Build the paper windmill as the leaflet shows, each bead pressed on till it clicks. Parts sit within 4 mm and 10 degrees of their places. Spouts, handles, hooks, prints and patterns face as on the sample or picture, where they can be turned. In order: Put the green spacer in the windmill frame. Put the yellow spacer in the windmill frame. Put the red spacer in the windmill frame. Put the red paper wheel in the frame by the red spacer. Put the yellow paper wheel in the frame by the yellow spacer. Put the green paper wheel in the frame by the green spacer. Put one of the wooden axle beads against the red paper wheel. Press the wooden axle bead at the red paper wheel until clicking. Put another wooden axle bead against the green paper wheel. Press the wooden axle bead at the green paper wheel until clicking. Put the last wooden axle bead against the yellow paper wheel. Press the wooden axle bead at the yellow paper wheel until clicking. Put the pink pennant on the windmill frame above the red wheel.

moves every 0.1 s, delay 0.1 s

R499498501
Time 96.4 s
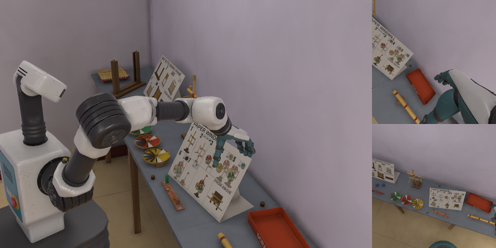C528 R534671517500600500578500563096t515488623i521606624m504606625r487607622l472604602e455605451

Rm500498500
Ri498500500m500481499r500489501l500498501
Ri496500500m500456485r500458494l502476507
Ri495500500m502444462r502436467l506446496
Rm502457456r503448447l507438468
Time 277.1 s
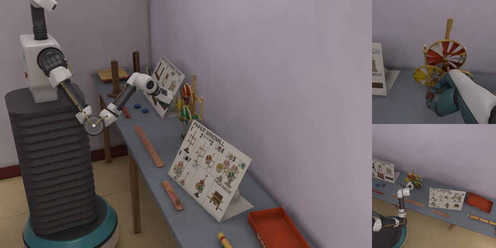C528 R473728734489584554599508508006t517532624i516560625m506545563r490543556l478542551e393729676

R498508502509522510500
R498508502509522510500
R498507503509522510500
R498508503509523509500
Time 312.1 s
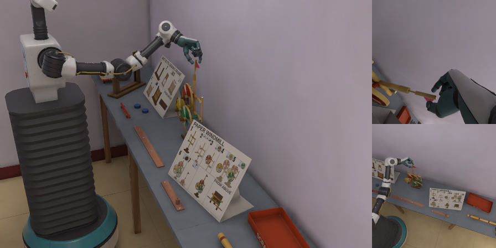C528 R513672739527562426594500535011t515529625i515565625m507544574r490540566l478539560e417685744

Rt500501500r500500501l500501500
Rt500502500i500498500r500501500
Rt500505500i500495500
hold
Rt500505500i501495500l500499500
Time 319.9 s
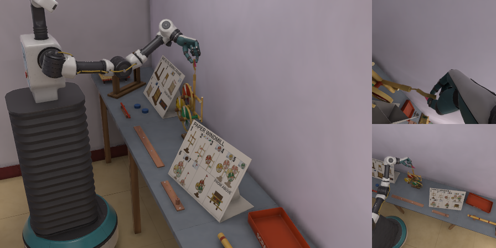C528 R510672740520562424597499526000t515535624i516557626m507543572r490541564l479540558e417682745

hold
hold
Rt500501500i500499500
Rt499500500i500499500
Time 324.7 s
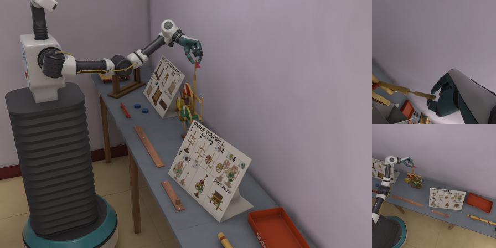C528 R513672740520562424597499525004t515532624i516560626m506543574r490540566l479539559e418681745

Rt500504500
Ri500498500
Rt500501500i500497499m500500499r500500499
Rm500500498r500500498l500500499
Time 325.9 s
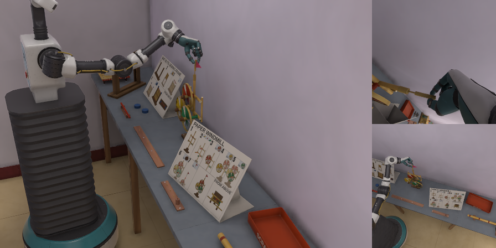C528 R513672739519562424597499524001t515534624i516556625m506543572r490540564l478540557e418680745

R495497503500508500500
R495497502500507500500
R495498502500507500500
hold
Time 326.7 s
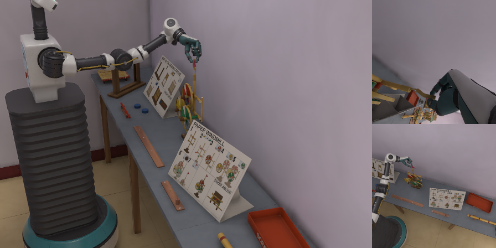C528 R511671741508562422600499509001t515534624i516556625m506543572r490540564l478540557e418672746

Rt500501500i500499500
Rt499500500i500499500
Rt500498500i500502500
Rt500497500i500503500
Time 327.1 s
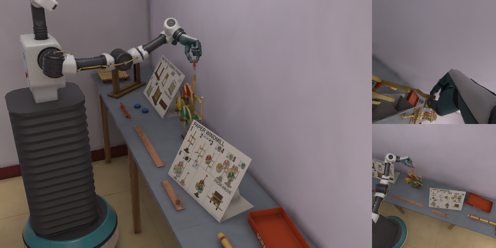C528 R511671741508562422600499509001t515534624i516556626m506543572r490540564l478540557e418673746

hold
Rt501500500i499504500m500500501r500500501l500500501
Rt500501500m500500502
R499498499r500500502
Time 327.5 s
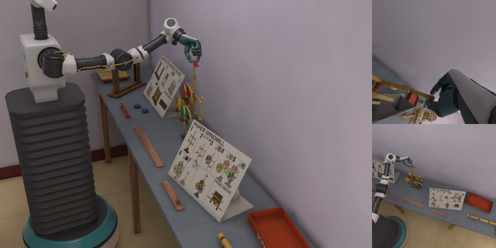C528 R511671741508562422600499509005t515531624i516559626m506543572r490540564l478540557e418673746

R500498499t500501500i500501500l500500501
R500498499m500500501
R500498499
R500498499
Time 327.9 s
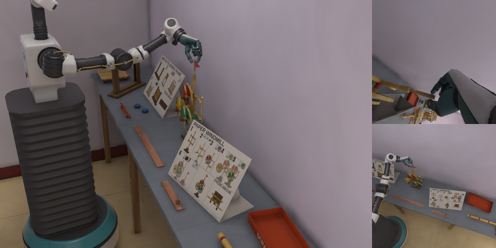C528 R512671740508562422600499509005t515532624i516561625m506543574r490540566l478540559e419672746

R500498499l501499501
hold
R499499500
R500498500
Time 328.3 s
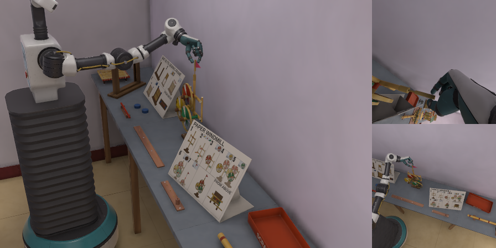C528 R512671740508562422600499509005t515533624i516561625m506544574r490540566l479539560e419671745

hold
R500498500
R499498500
hold
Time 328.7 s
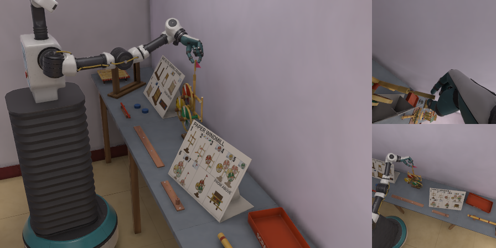C528 R513672740508562422600500509005t515533624i516561625m506544574r490540566l479539560e419670745

R498498500
hold
Rt500493500i499507500
hold
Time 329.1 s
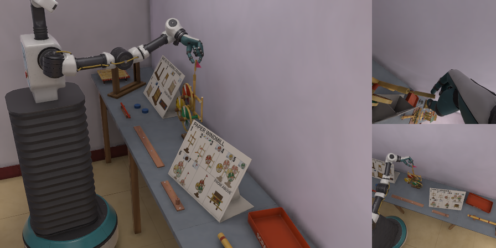C528 R513672739508562422600499509005t515533624i516561625m506544574r490540566l479539560e419670745

hold
Rt500498500
Ri500501500
hold
hold
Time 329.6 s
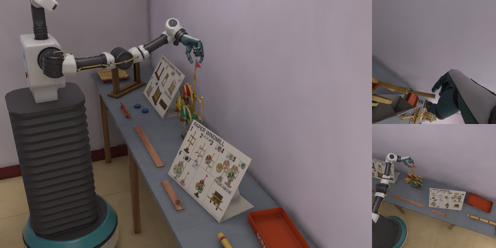C528 R513672739508562422600499509015t515526624i515567625m506544574r490540566l479539560e419670745

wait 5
R498491500
R498484500
R498479500501497500500
R497481500502494501500
R497485499505488501500
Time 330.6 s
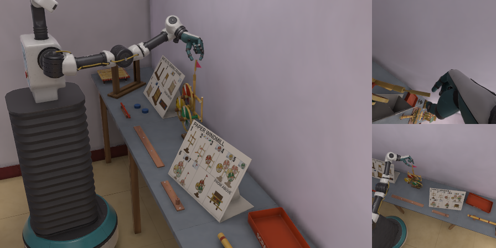C528 R513667739509562422599500511015t515526624i515567625m506544574r490540566l479539560e419667745

R497491499507483502500
R498494498509479503500
R498493498509479503500
R498495498508483503500
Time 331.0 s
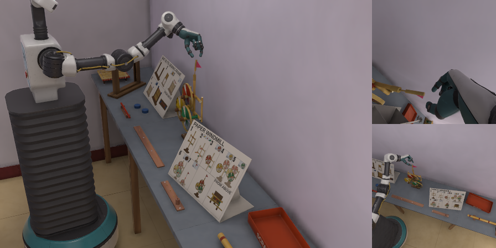C528 R513664739523570432595500532015t515526624i515567625m506544574r490540566l479539560e420673743

R498498499506488503500
R498502500504494502500
R498504501
R498504501
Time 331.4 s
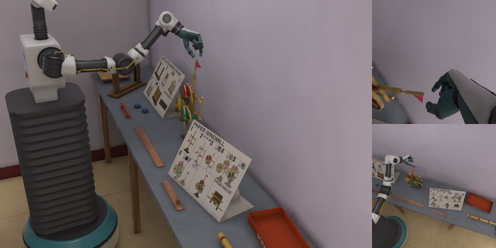C528 R514663739532576443587500549015t515526624i515567625m506544574r490540566l479539560e422676739

hold
hold
hold
R498501500
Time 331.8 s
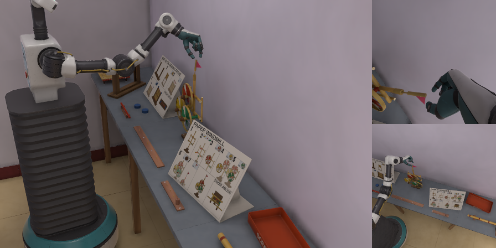C528 R514665739532576444587500549015t515526624i515567625m506544574r490540566l479539560e421678739

R498506501
R497510501
R497511501
R497511501
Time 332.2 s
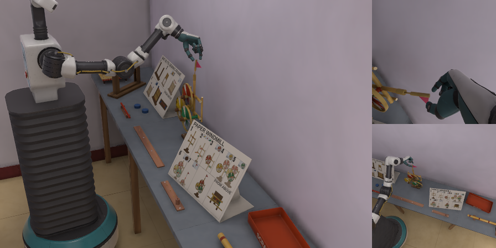C528 R513668739531576444587500549015t515526624i515567625m506544574r490540566l479539560e421680739

R497509501
R497505501
hold
hold
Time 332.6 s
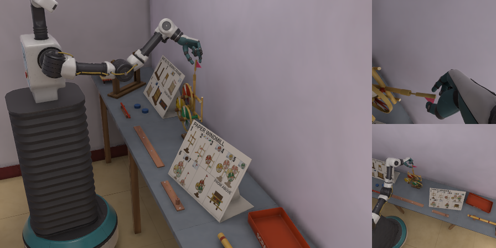C528 R513672739532576444587500549015t515526624i515567625m506544574r490540566l479539560e420684739

hold
Rt500505500i500496500
Rt500503500i500497500m500500499l500500499
Rt500504500i500496500m499500500l500501500
Ri500497499m500500499l500500499
Rt500504500i500495500m500500501l500500501
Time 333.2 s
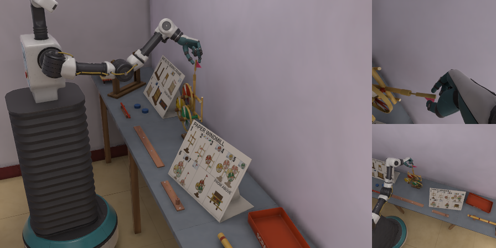C528 R513672739531576444587500549010t515529624i515565626m506543574r490540566l479539559e420684739

Rt500504500i500495500
Rt500504500
Rt500504500i501495500
Rt500504500
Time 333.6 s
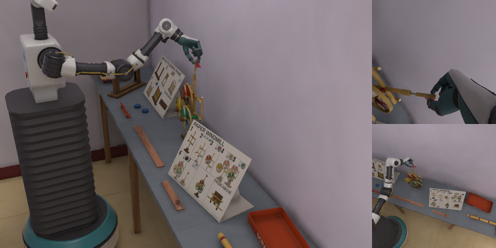C528 R513672739531576444587500549003t515533624i516559626m506543575r490540566l479539560e420684739

Rt500502499i500497499m500500499l500500499
Ri500498499m500500498r500500499l500500498
Rt500503499i500497499m500500497r500500498
hold
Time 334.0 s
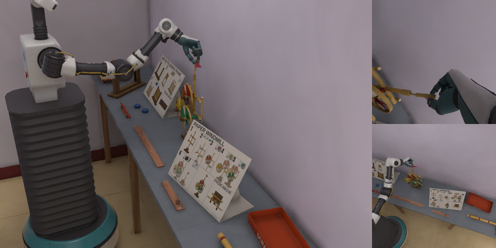C528 R513672739531576444587500549000t515535624i516557625m506544574r490540566l479539559e420684739

hold
R497497501500503500500l501500499
R496497502500507500500
R495497503500509500500
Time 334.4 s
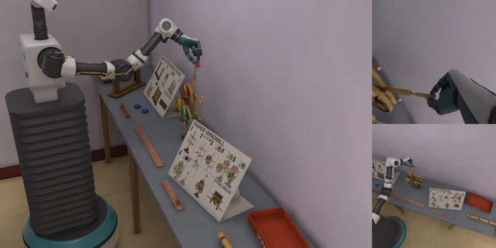C528 R513672739531576443588500548000t515535624i516557626m506544572r490540564l479539558e420684739

R495497502500509500500
R495497501500509499500
R495497501499508499500
R496497501499505500500
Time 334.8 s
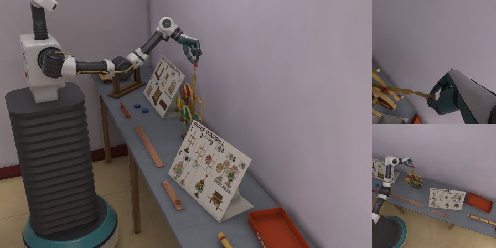C528 R511671740523577440593500536000t515535624i516557626m506544572r490540564l479539557e420681741

R498498501500502500500
R498498501
hold
hold
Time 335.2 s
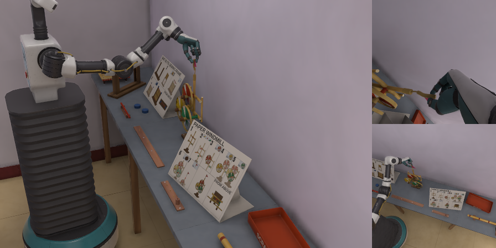C528 R511671740521576439595500532000t515535624i516557626m506544572r490540564l479539557e419680742

Rt500501500i500499500
Rt501500500i500499500
Rt500498500i500502500
Rt500497500i500503500
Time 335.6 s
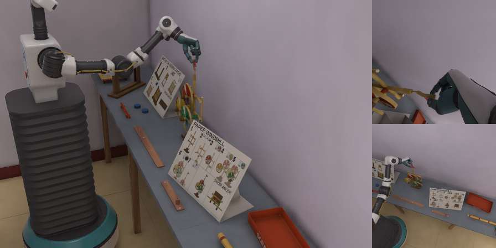C528 R511671740521576439595500532001t515535625i516557626m506544572r490540564l479539557e419680742

hold
Rt500499500i500503500m500500501
Rr500500501l500500501
Rm500500502r500500502l500500502
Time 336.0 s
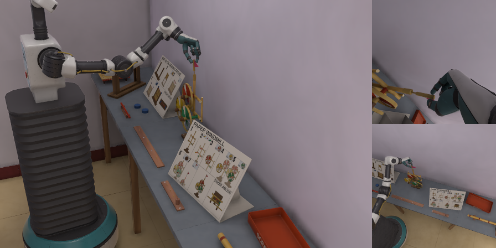C528 R511671740521576439595500532005t515532625i516560626m506544572r490540564l479539557e419680742

R499498500
hold
R500498500
R500498501
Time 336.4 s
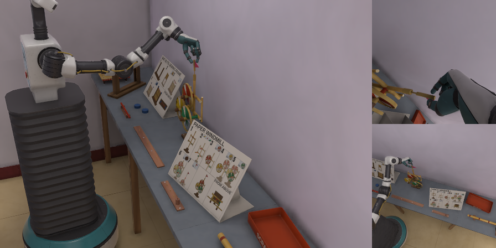C528 R511671740521576439595500532005t515532624i516561626m506544574r490540566l479539559e419680742

R500498501
R500498501
R500498500500500500500
R500498500
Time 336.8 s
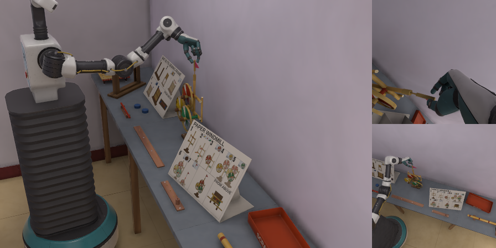C528 R512671740521576439595500532005t515532624i516561626m506544574r490540566l479539559e420680742

hold
R500498501
hold
R500498501
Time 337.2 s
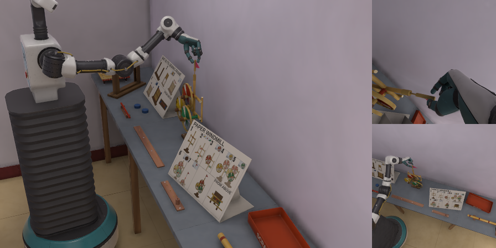C528 R512671740521576439595500532005t515532624i516561626m506544574r490540566l479539559e420679742

hold
hold
hold
hold
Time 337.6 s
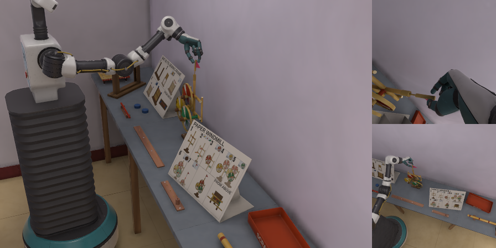C528 R513671740521576439595500532005t515532624i516561626m506544574r490540566l479539559e420678742

Rt500494500i499506500
hold
hold
hold
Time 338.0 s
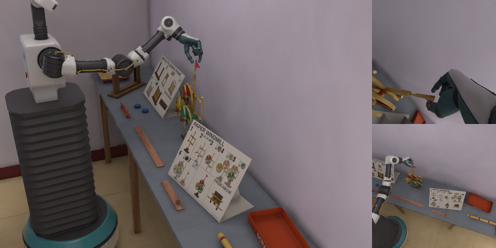C528 R513671740521576439595500532012t515528624i515566626m506544574r490540566l479539559e420678742

Rt500499500
Ri500501500
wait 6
R499499499
Rt500502500i500498500
R499500498t500503499i500497499m500500499r500500499l500500499
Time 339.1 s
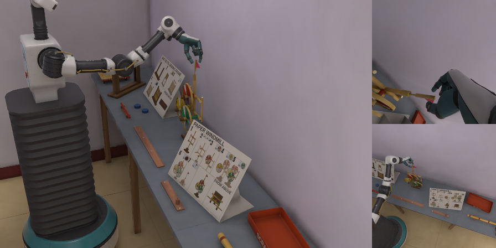C528 R513671740521576439595500532014t515526624i515567626m506544574r490540566l479539559e420678742

R499500498t500504500i500496500m500500501r500500501l500500501
Rt500502500m500500499r499500500l500500499
Rt500503500i500497500m500500501r500500501l500500501
Rt500504500i500495500
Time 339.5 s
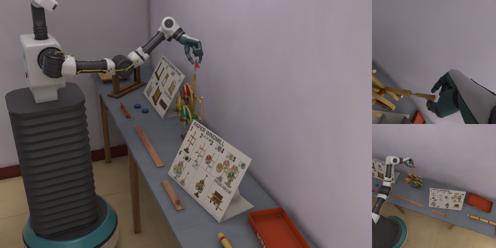C528 R513672739521576439595500532009t515530624i515564626m506544574r490540566l479539559e420679741

Rt500504500i500495500
Rt500504500i501495500
Rt500504500i501495500
Rt500504500
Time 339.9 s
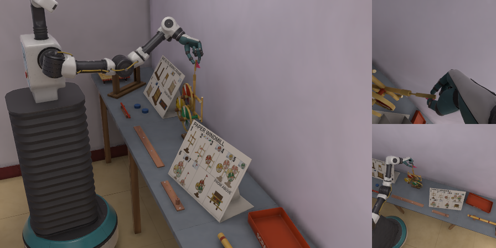C528 R513672739521576439595500532002t515534624i516558626m506544574r490540566l479539560e420679741

Rt500501499i500498499m500500499r500500499l500500499
Ri500498499m500500498r500500498
Rl500500498
Rt500502500m500500498
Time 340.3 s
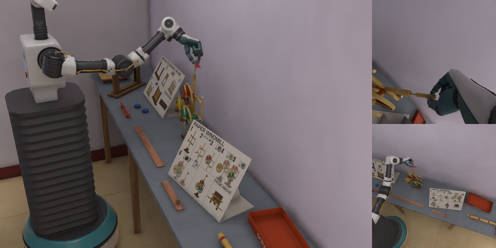C528 R513672739521576439595500532001t515534624i516557625m506544573r490540565l478539559e420679741

Rr500500499
hold
hold
hold
